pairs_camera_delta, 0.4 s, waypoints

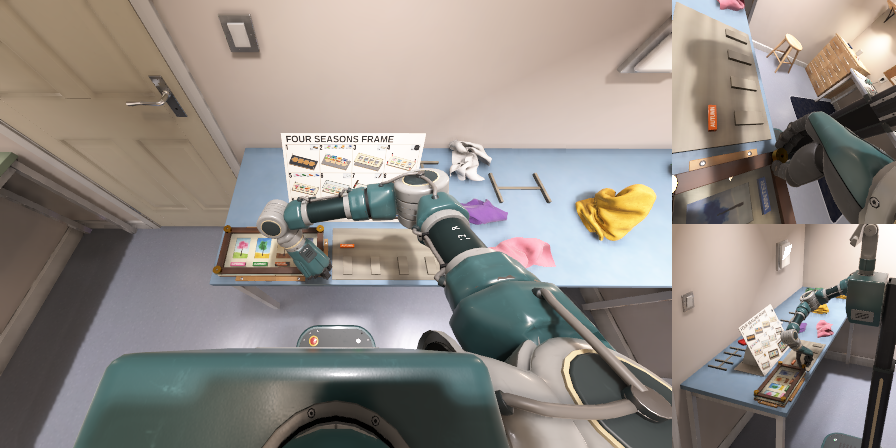R -52 128 670, -1 47 88, 77 57 -29, 17, tips 15 30 124, 24 62 125, 6 63 126, -10 43 57, -22 41 51. Base. Head 0 62. Camera 1495, 0 -47 -88

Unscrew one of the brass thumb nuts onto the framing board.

position x=+1 y=+0 z=+0 grip=-15 thumb thumb_x=+0 thumb_y=+9 thumb_z=-2 index index_x=-1 index_y=-3 index_z=-1 middle middle_x=+0 middle_y=-5 middle_z=-2 ring ring_x=+0 ring_y=+0 ring_z=+0 little little_x=+0 little_y=+0 little_z=+0 | base forward=+0 left=+0 turn_left=+0.0
